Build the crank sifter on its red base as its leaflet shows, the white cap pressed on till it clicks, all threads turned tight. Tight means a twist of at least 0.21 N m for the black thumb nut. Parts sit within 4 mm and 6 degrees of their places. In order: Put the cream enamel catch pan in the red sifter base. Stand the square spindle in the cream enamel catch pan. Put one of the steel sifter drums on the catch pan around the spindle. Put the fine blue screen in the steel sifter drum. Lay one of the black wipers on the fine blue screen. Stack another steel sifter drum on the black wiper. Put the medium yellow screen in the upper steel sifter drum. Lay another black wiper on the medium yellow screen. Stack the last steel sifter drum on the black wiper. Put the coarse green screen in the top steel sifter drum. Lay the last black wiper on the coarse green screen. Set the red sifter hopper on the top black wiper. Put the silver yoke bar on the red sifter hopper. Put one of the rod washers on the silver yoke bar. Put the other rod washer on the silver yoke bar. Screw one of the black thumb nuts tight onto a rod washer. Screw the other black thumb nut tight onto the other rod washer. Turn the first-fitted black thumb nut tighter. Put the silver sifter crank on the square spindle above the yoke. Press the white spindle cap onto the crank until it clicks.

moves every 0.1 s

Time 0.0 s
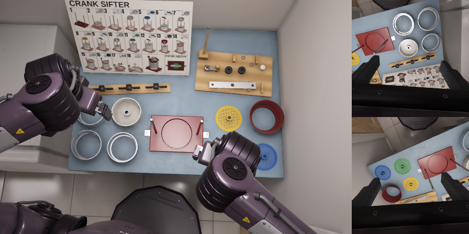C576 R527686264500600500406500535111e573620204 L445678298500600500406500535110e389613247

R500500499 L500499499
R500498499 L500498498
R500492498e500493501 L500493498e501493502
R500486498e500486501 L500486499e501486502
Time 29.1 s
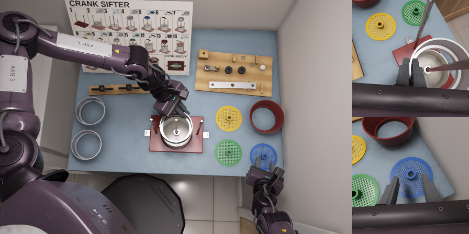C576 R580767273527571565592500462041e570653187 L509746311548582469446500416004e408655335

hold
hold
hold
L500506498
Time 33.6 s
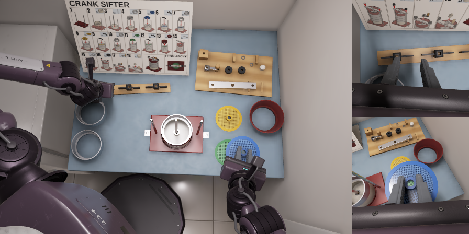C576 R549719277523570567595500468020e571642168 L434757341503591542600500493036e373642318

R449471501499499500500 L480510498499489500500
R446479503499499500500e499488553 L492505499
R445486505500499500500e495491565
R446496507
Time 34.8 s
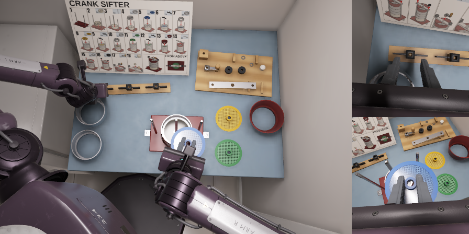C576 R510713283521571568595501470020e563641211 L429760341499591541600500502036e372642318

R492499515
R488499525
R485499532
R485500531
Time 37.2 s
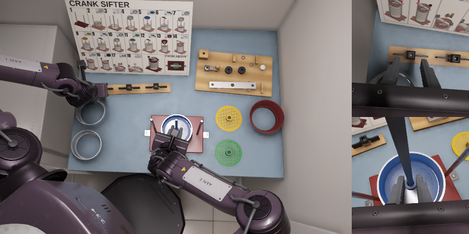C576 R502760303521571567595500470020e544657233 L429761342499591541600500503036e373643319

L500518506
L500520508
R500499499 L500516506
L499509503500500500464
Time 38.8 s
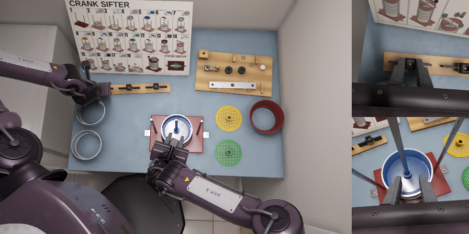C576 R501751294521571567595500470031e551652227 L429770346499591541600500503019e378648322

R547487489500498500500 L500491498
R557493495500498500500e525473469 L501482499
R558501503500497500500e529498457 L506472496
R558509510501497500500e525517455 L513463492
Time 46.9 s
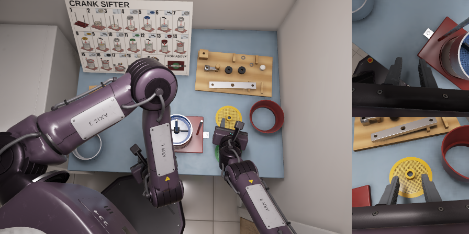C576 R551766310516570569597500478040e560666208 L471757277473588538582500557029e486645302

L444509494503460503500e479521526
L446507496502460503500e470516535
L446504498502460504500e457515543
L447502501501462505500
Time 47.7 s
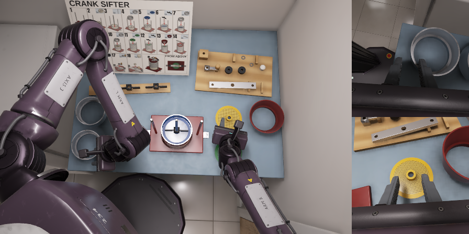C576 R550767310516571569598500478040e560666208 L427761277444582494490500600029e445657332

L492502500
hold
hold
hold
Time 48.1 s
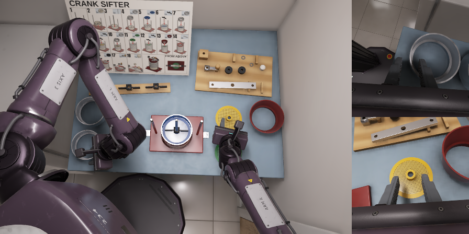C576 R550767310516571569598500478040e560666208 L425762277443582492487500599029e441658333

L496505498
L491512497e495512498
L488517497e488518498
L487518497e485519497
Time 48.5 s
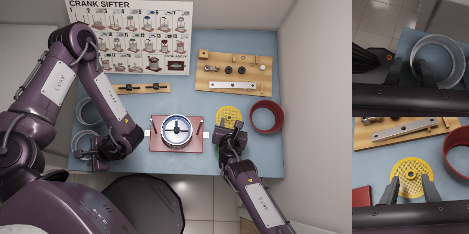C576 R550767310516571569598500478040e560666208 L422767276443582492487500599029e438663332

L490514498e486514498
L494508499501500500471e490509499
L497503499
hold
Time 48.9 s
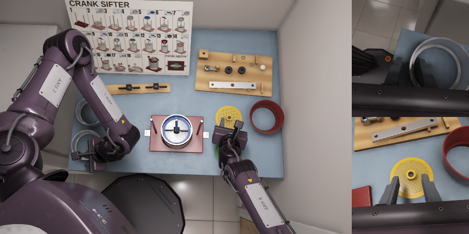C576 R550767310516571569598500478040e560666208 L419771276443582493487500599029e434668332

hold
hold
hold
hold
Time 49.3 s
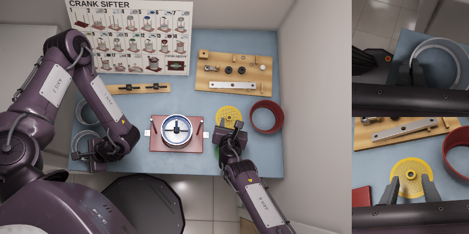C576 R550767310516571569598500478040e560666208 L419771276443582493487500599004e434668332

hold
L499498499
L500492499
L501483498500500500500
L508470496
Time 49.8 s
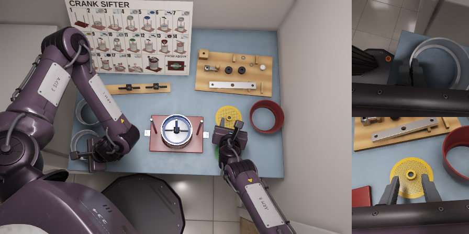C576 R550767310516571569598500478040e560666208 L419767276443582493487500599003e433666332

L516459495
L525453495500502500500e524470503
L531450494500503500500e545454498
L535450495500504501500e547446494
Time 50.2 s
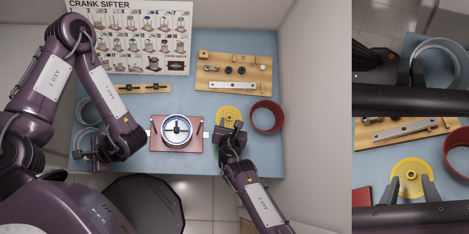C576 R550766310516571569598500478040e560666208 L428750275444583493489500599003e443652334

L537452496500505501500e541444488
L538453497500507501500e538440481
L539455499500509501500e532443476
L541457501500511500500e525444471
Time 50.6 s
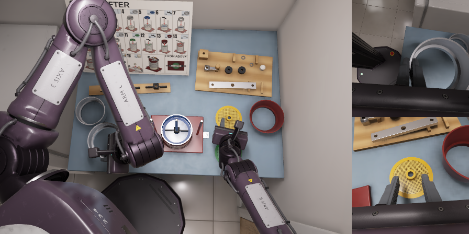C576 R550767310516571569598500478040e560666208 L447727274443582500500500600003e459627326

L544459504500513500500e522441464
L546461507500516500500e520446457
L549465510500518500500e517452454
L551472515500519500500e516460450
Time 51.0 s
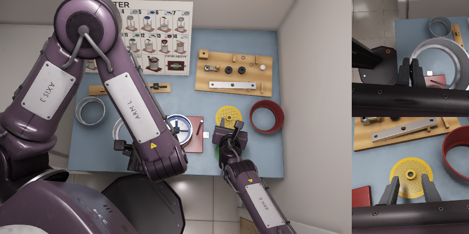C576 R550767310516570569598500478040e560666208 L467710277445582514524500597003e467602309

L551479520500519500500e516468448
L547491523501518500500e517484457
L540503524501515499500
L525515519501511500500
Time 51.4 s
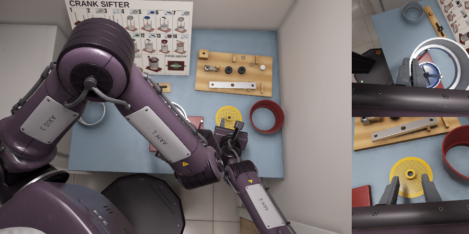C576 R550767310516570569598500478040e560666208 L487705285449582526547500589003e474595291

L512525512500506500500
L503537506500503499500
L499545501e520539512
L498548499e519545513
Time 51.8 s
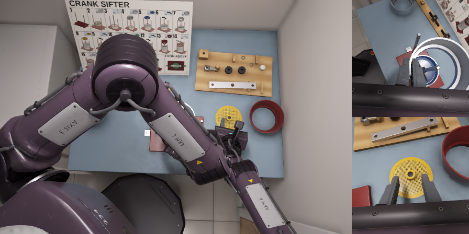C576 R550766310516570569598500478040e560666208 L493721290451582531554500584003e482606292

L498546499e516545510
L498534499e510536509
L498521499e506523504
L498510500e503511501
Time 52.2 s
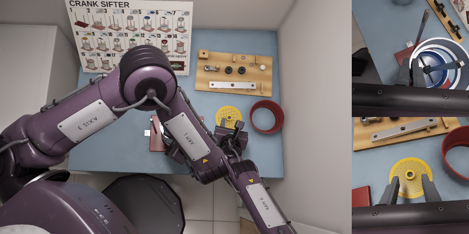C576 R551767310516570569597500478040e560666208 L493737290451582531554500584003e487621295

hold
hold
hold
L499506500
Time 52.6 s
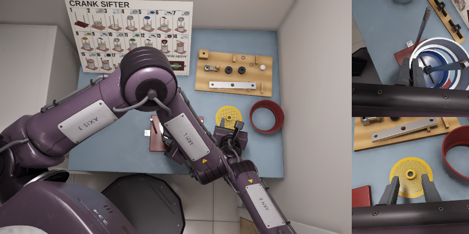C576 R550767310516570569598500478040e560666208 L492737290452582531554500584003e487622295

L499513501
L499517500e504520501
L499519500e503523503
L498517500e502520503
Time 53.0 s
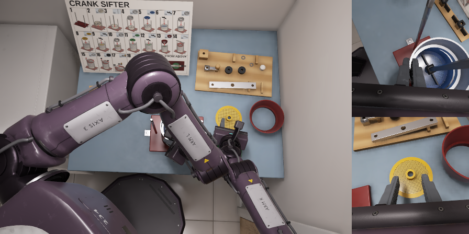C576 R550767310516570569598500478040e560666208 L493744290451582531554501584003e488630296

L499513500
L499510499
L499508499
hold
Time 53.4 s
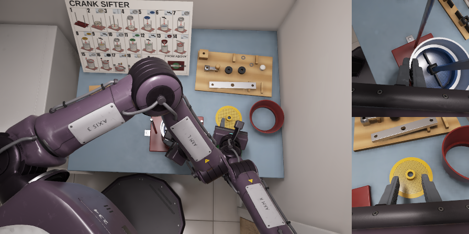C576 R550767310516570569598500478040e560666208 L492750290452582531554500584003e489634296

L499500500
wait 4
L498499500
hold
hold
hold
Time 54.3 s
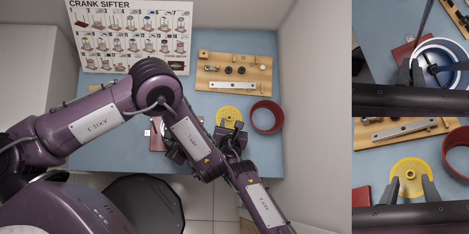C576 R550767310516570569598500478040e560666208 L492750290452582531554500584003e489634296

R500504503 L499500500500500500514
R501510507500499500500
R502514512
R502515515500500500500
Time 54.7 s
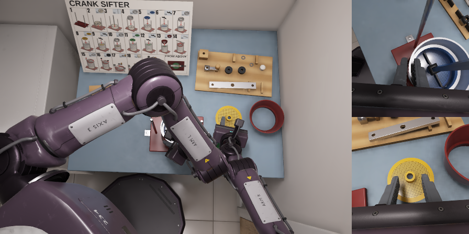C576 R551771313515571569598500479040e557669211 L492750290452582531554500584017e489635296

R501512512
R501506507500500500460 L498499499
hold
R499499500
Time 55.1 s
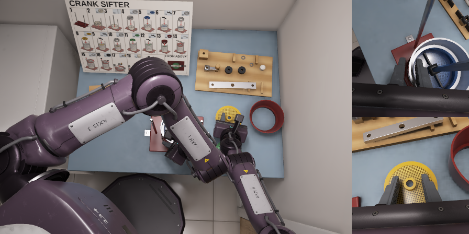C576 R552775317515571569598500479040e553672214 L492750291452582531554500584017e489635296

hold
L499500500
hold
L499499499
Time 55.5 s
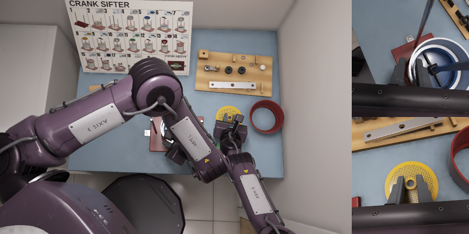C576 R552774317515571569598500479021e553672215 L492750290452582531554500584017e489635296

L502493497
L507485495
L515472491500503500500
L520460489500508500500
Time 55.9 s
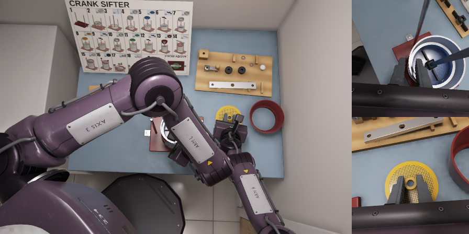C576 R552774317515571569598500479021e553672215 L496744288452582531555500583017e489630294

L521451494500515499500e499462483
R499498499 L517446503500519499518e492455487
R499492499 L508447515499521500500e484455497
R498484498 L499453526499522500500e476453503
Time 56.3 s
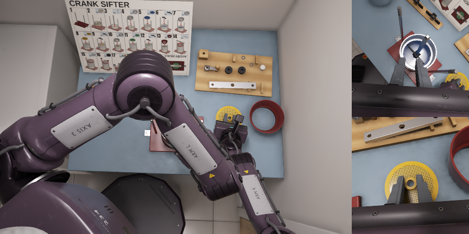C576 R552774317515571569598500479021e554672214 L504724288462583541573500568017e485611290

R497473490 L489464536499522499500e469457511
R495464479 L479476542499521499500e464467520
R492458471 L471490544499519500500e464478525
R489457466500499500500 L465503544500518500500e466487528
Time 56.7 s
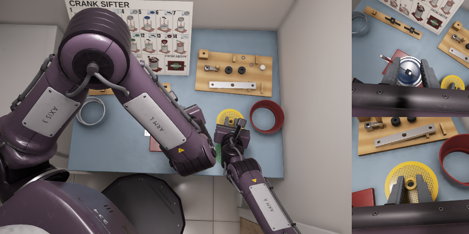C576 R550759309515571569598500478021e563661205 L496710308479584550593500537035e470595298

R485457464 L463515540500516499500e468504539
R482458465500499500500 L463524536499514499500e465524553
R478459468500499500500 L463532533499512500500e466537553
R473459471500499500500 L463537529500510500500e463545549
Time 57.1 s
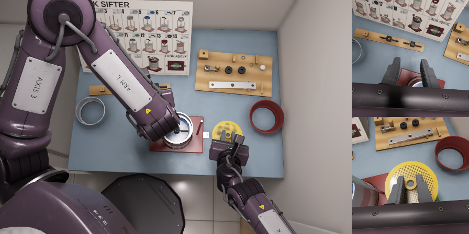C576 R543740293514570570598500480021e570649191 L481720324492585552599500516035e454603318

R469459474500499500500 L464541525500508500500e457555545
R465460477 L466544521500506500500e450559538
R460462482499499500500 L468547518501504499500e446560528
R457464488 L469548516501503499500e445556517
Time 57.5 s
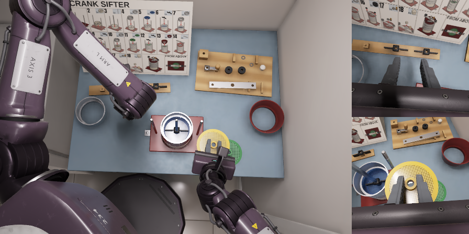C576 R527722283513570570598500482021e571641186 L466740334497585553600500505035e432627335

R456471497500499500500 L472548514501502500500e451549507
R459478504 L476544512e460539501
R470488507 L483533510500501500500e470525497
R483497507 L492520506e481515497
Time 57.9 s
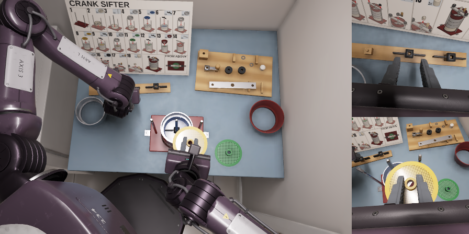C576 R510713285512571570598500483021e567639201 L455759340498585553600500503035e414644337

R493500504 L498508501
R498500499500500500500
R500499497
hold
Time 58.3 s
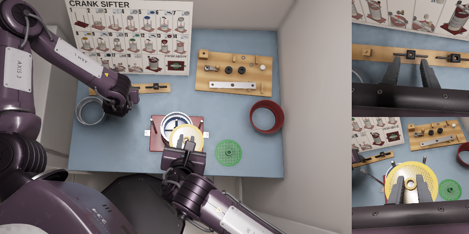C576 R509713286512571570598500483021e566640205 L455761340499585553600500503035e412646336

hold
hold
R499500499 L500500499
R499500499
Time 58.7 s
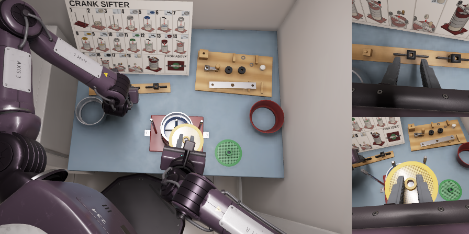C576 R509713286512571570598500483021e566640205 L455761341499585553600500503035e412646336

R499499498 L501499498
hold
hold
hold
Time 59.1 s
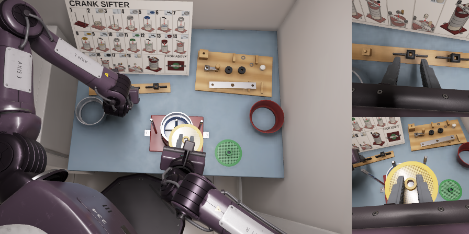C576 R508713286512571570598500483021e566640205 L455761340499585553600500503035e412646336

R496499506
R493499514
R489499524
R486499532
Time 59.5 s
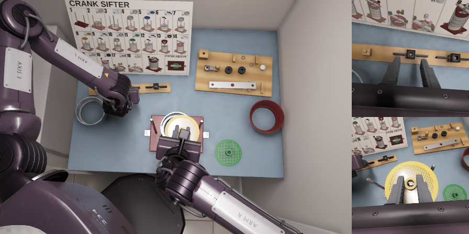C576 R505713295512571570598500483021e563641212 L455761340499585553600500503035e412646336

R486502529
R490505519
R495508508
R499511500e499504502
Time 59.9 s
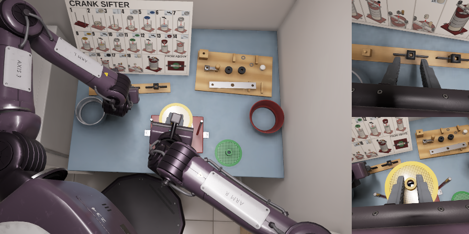C576 R501716303512571570598500483021e558643220 L455761341499585553600500503035e412646336

R501518497501500501500e500504499
R500526498
R500536499
R499542499
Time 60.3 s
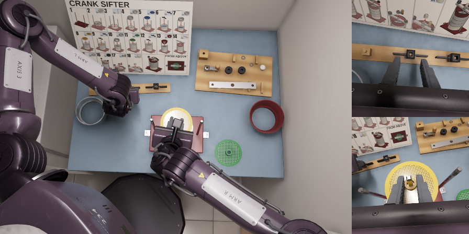C576 R502728303512571570598501482021e557647221 L455761340499585553600500503035e412646336

R499542498
R500539498
R500533498
R500527498
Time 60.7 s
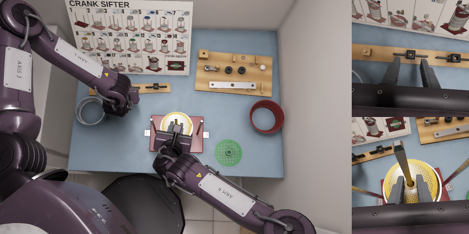C576 R502745304512570571598501482021e554653224 L455761340499585553600500503035e412646336

R499520497
R499521496
R500514501
hold
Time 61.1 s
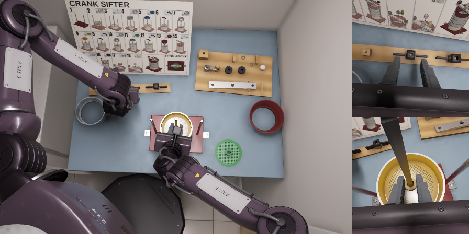C576 R502752303512571570598501483020e552656225 L455761341499585553600500503035e412646336

hold
hold
hold
hold
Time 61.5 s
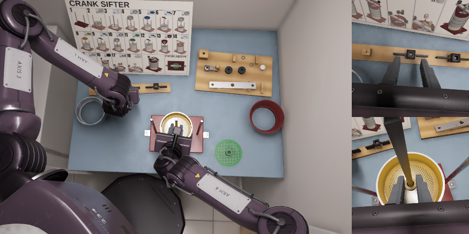C576 R502752303512571570598501483020e552656225 L455761340499585553600500503035e412646336

R499499499500500500511 L501505503e499506498
L501512506e497510499
L500517509e495512499
Re499497503 L499518511e496512497
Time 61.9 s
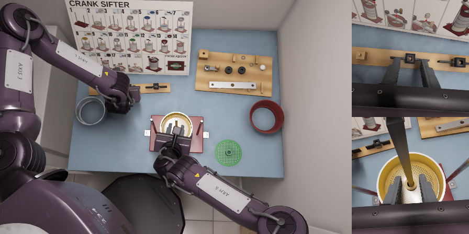C576 R501752303512571570598501483031e552656225 L455766343498585553600500503035e411650336

L499513508e498509498
L500507504500500500464e499506499
L500503501
hold
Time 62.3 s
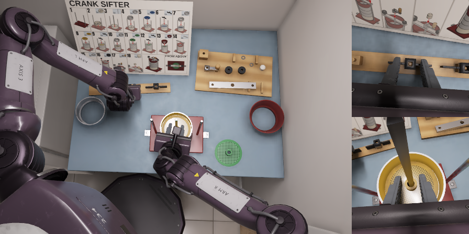C576 R501752303512571570598501483031e552655226 L455771346498585553600500503035e410653335

hold
hold
hold
R500498498
R499494493
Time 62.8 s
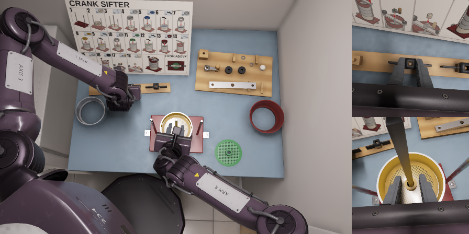C576 R501751303512571570598501483031e552655226 L455770346498585553600500503019e410653335

R499488487
R498479478
R499472470
R507475468
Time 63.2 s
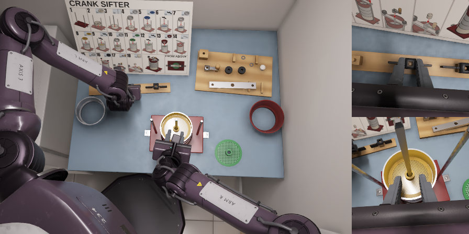C576 R501743294512571570598501483031e557650220 L455770346498585553600500503019e410653335

R519484470500500500509 L500498498
R534497474500501500500 L500492498e492500499
R545508477e518486466 L501484499e484500497
R549517481500501500500e520508454 L504475497e483500496
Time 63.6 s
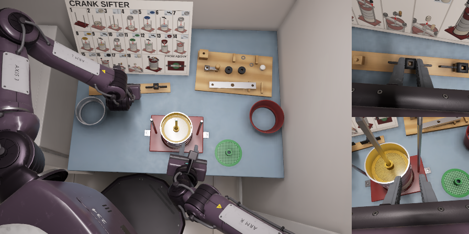C576 R512740284512571570598501482031e565642208 L455768346498585553600500503019e406653335

R549525483e517524448 L510467495e491498498
R548531486501501500500e510533449 L520461490e509497503
R547535490501501499500e503537455 L530457486e530494508
R543536494500501499500e498536465 L536457484e545490509
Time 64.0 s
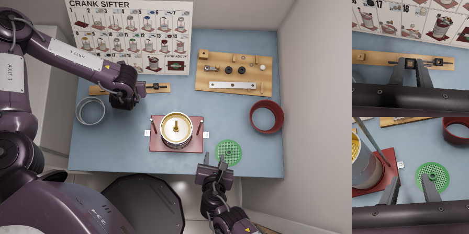C576 R536754277514570570598500480040e570655186 L464751342499585552600499502019e408651335

R536535497500501500500e494533476 L538458482501500500500e555479508
R523526500500501500500e493526487 L537459479500501500500e561465504
R511516502e494518494 L536459478500501501500e563453495
R504507501 L535459476501501501500e561448488
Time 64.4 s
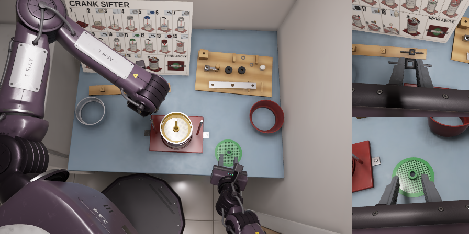C576 R548766277515571569598500479040e567666178 L481733334500585552600499501019e432636337

L534460473501502501500e555450480
L532462469500502500500e547451473
L530465465500502500500e542450466
L524472462500502500500e538454461
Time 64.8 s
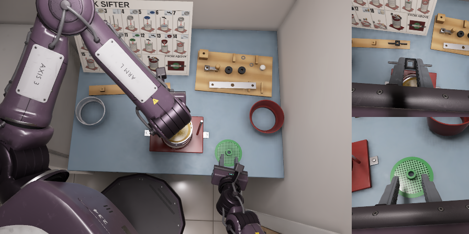C576 R548767277515571569598500479040e567667178 L495716320501585553600500498019e454614325

L517480462500502500500e532462459
L509491471e524475467
L503501481499501500500e516487478
L500503491e508495489
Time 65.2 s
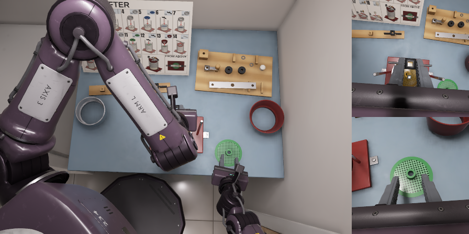C576 R548767277515571569598500479040e567667178 L501711307502584553600500496019e465601310

hold
hold
hold
hold
